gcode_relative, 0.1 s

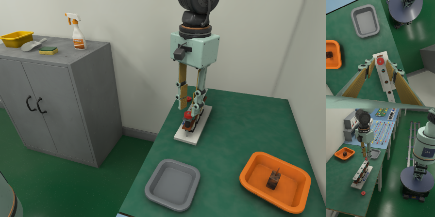R 479 -573 155, 0 0 -100, 49 87 0, 46. Base. Camera -114 -667 543, 79 25 -56, 30 -95 0

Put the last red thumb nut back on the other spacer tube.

G91 G1 X10.8 Y1.9 Z5.2 A-0.1 B-0.1 C7.1 S45.7
